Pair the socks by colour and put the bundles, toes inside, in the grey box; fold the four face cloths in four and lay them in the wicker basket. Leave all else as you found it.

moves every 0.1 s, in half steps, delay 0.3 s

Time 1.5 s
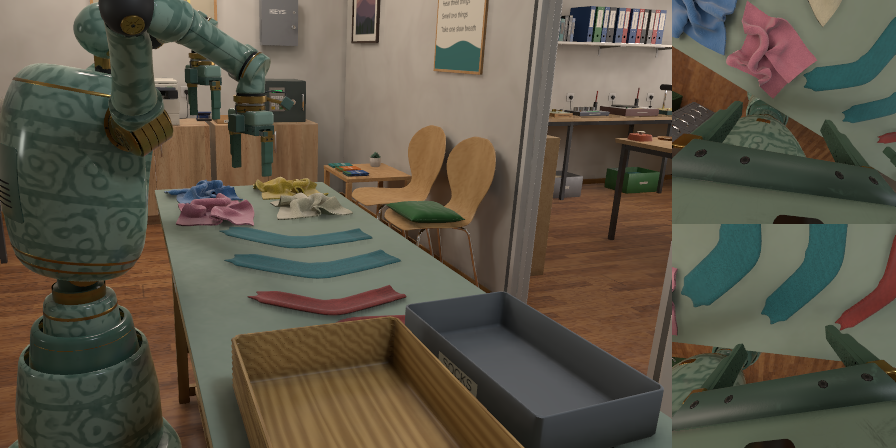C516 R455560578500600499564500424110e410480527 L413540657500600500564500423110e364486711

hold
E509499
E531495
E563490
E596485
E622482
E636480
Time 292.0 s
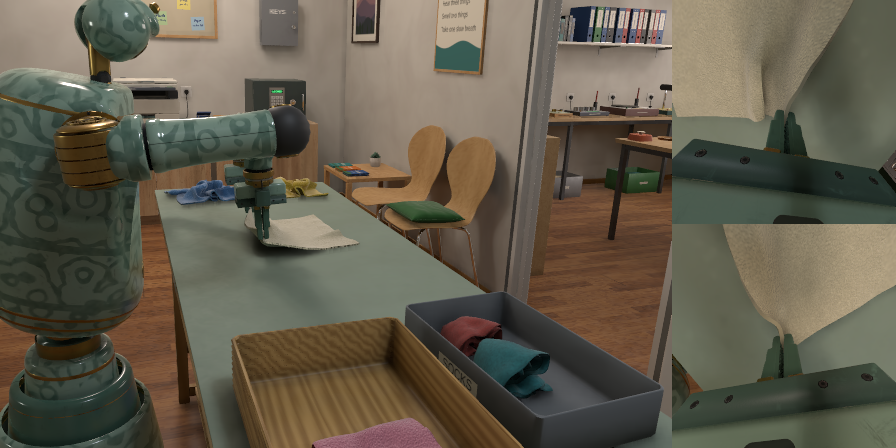C516 R460600589507600503595493529003e477529519 L443600649508600502404508474003e377565681

hold
hold
hold
hold
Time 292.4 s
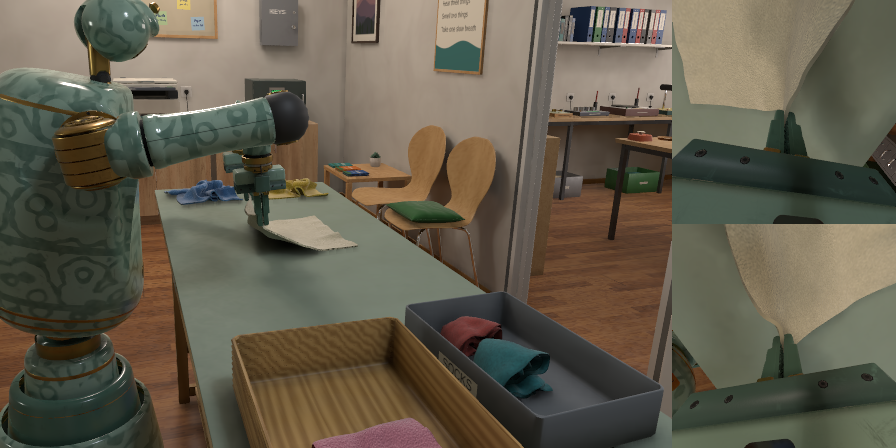C516 R460594589508600503595491529003e476525519 L443594649508600503404509472003e379561682

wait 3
R507470495502498494500 L504470498502498494500
R515440495504498490500 L508440497502498489500e510478504
R517430493502500489500 L508428494502498489500
R514432493502500489500e493460486 L508432494504498490500
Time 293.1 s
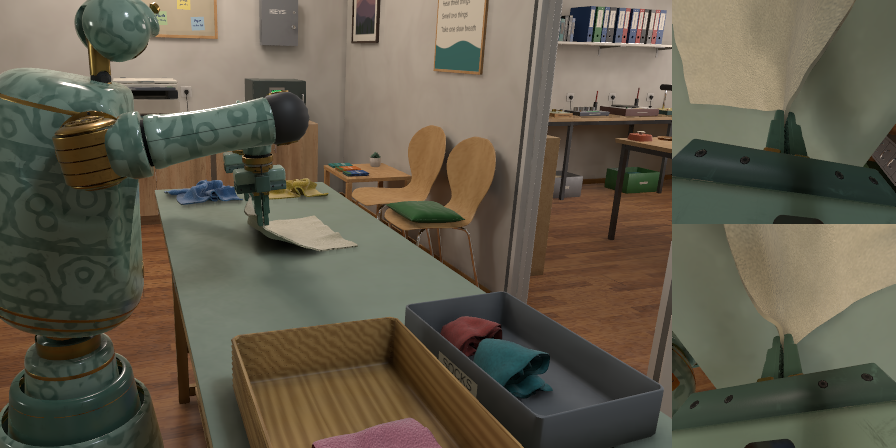C516 R461591589510599504595490530003e476523518 L444592649510599504405510472003e379559682

R514434493503498487500 L508434497505496488500
R511436494503498487500 L505434497503496487500
R507434495503500487500 L503434497503498487500
R503436497503500487500 L500436497505498488500e502454504
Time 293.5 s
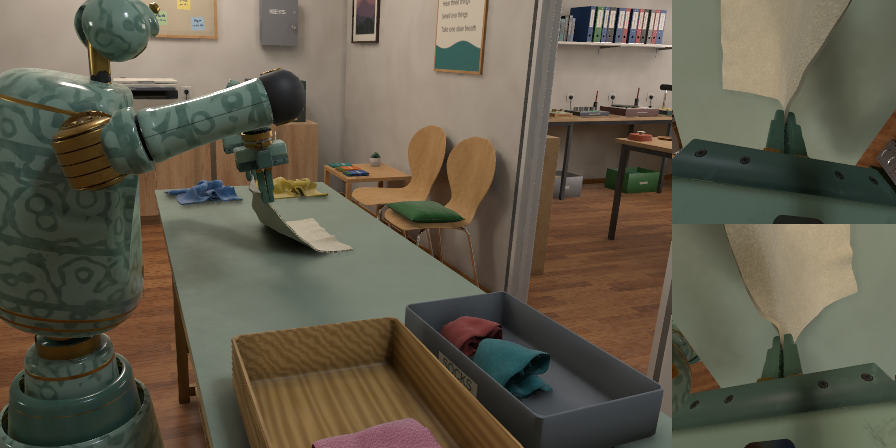C516 R465576587518598506593481530003e475513514 L446576648518598506406519471003e382552683

R501438498502500489500 L501436498504498490500e499454504
R500438497502500489500 L498436499502500489500e495454503
R498436499502500489500 L497436500504500490500e490454505
R496436499504500490500 L496436499504500490500
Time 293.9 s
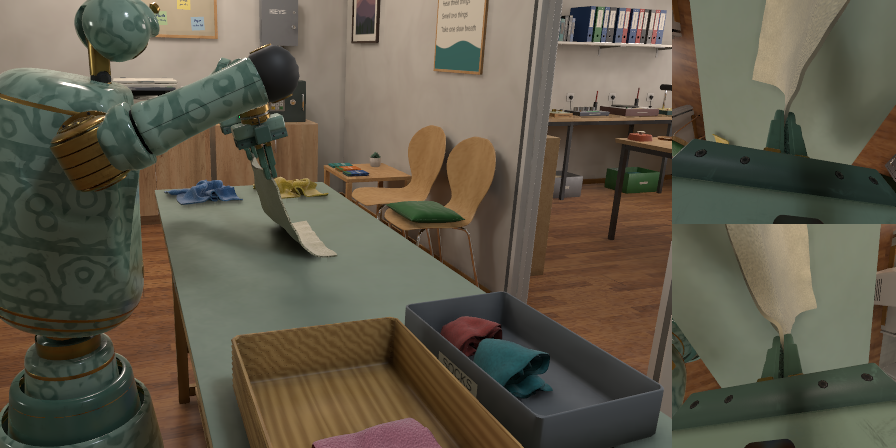C516 R466562587527596509591472530003e471503512 L446562647527596509409528470003e382542684

R496438499504500490500 L496438499504500490500
R495444496504500490500 L496442499504500490500e493462499
R495450496502500491500 L496448499504500490500e490464499
R494454498502500491500 L493454496502500491500e491468498
